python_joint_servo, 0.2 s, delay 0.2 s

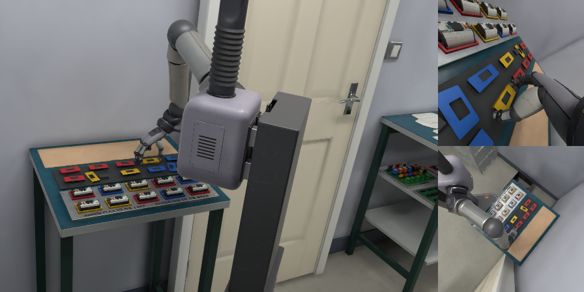R joints 125 32 -35 107 -102 51 16, 351 -350 870, 0 0 -100, 69 73 0, 55, tips 13 4 105, 19 72 106, 5 72 105, -8 34 51. Torso joints 835. Base. Camera -201 1023 1626, 21 -89 -41, -95 -28 13
arm.servo_j([2.185, 0.565, -0.603, 1.872, -1.776, 0.882, 0.282])
arm.gripper.move(0.055)
arm.move_thumb(0.013, 0.004, 0.105)
arm.move_index(0.019, 0.072, 0.106)
arm.move_middle(0.005, 0.072, 0.105)
arm.move_ring(-0.008, 0.034, 0.051)
torso.move(0.835)
base.move(0.000, 0.000, 0.000)

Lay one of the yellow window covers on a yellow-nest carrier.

arm.servo_j([2.346, 0.526, -0.661, 2.046, -1.591, 0.794, 0.303])
arm.gripper.move(0.040)
arm.move_thumb(0.014, 0.016, 0.105)
arm.move_index(0.019, 0.066, 0.105)
arm.move_middle(0.005, 0.066, 0.104)
arm.move_ring(-0.008, 0.034, 0.049)
